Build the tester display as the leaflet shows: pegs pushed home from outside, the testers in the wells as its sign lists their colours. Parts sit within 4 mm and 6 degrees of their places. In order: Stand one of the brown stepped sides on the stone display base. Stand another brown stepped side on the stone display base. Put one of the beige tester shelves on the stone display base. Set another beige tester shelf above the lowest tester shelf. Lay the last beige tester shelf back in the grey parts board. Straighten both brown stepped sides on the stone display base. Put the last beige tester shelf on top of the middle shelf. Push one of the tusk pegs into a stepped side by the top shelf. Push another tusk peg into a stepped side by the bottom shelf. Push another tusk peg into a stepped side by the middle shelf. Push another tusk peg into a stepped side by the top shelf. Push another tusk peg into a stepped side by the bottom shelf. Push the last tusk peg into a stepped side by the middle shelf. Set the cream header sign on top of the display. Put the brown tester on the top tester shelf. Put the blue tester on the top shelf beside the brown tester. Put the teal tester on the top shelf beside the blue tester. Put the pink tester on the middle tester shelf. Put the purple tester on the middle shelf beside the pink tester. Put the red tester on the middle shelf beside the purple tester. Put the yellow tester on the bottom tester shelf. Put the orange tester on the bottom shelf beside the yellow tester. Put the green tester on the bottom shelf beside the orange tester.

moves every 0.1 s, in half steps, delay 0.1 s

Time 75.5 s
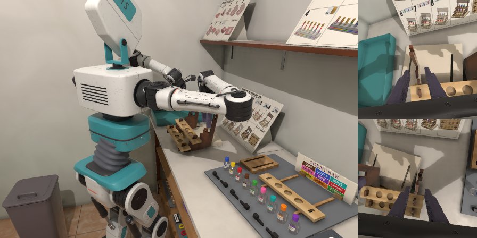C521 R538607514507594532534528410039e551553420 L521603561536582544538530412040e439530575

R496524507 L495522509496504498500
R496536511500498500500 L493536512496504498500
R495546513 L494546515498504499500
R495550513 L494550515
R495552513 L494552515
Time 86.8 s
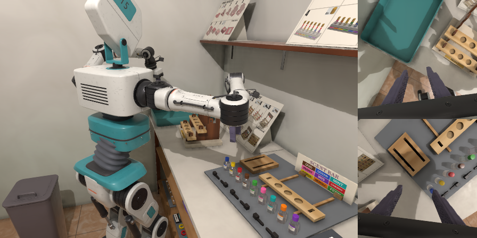C521 R570613479507600496451500413080e545553410 L466588592514597518580499440061e383524598

R565532415502530501500 L391466500484460509540e420492488
R564532416502528501500 L389466499484460509536
R562534415502528501500 L389468499485460508500
R560536414502530501500e481504485 L394468499485462506500
R558536411502530501500e486506488 L410472499485468506500
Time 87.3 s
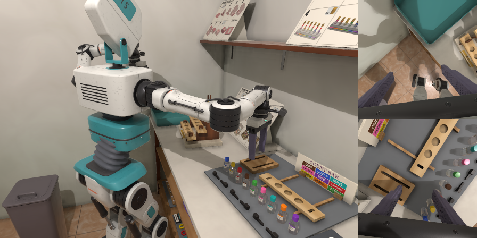C521 R587622456503600497428500430080e536554401 L436579592503600508596499474128e360525594

R555536412502530501500e490504493 L432478499488474505500
R553538411502530501500e495504497 L463488501494484503500
R551538411503528499500
R541532424503524499500
R531524444500518500500
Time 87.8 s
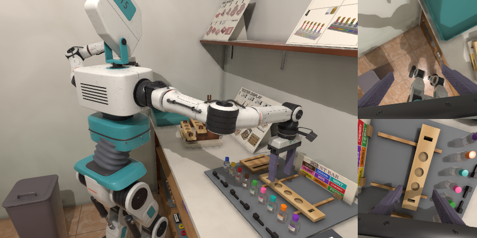C521 R602632431500600499412500453080e535556400 L421574592501600500600499493128e349528590

R518512471500510500500
hold
hold
hold
hold
